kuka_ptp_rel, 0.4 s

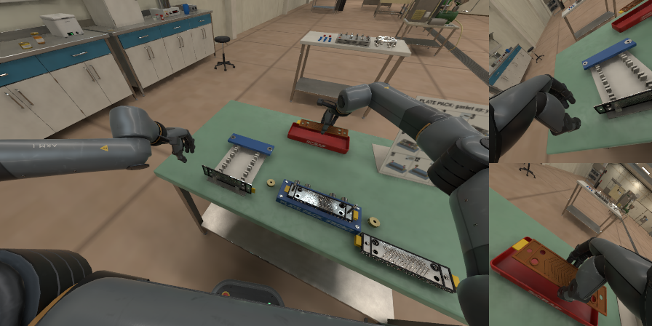R joints 77 47 -75 42 -102 48 -147, 790 -261 90, 3 7 -100, 96 -27 1, 52, tips 17 11 123, 26 79 125, 6 79 125, -15 79 121. L joints 100 108 -118 141 50 -42 70, 494 269 132, 0 -7 -100, -100 5 0, 30, tips 17 -23 124, 26 -70 125, 6 -70 125, -15 -71 121. Torso joints 640. Base. Camera 128 11 542, 65 9 -75, 14 -99 0

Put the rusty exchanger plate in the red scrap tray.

R: PTP_REL {A1 -0.29, A2 -0.91, A3 0.25, A4 -1.86, A5 0.51, A6 -0.48, A7 -1.31}
R: GRIP(37.0)
L: PTP_REL {A1 0.00, A2 -0.22, A3 0.01, A4 -0.15, A5 0.04, A6 -0.01, A7 0.08}
L: GRIP(30.0)
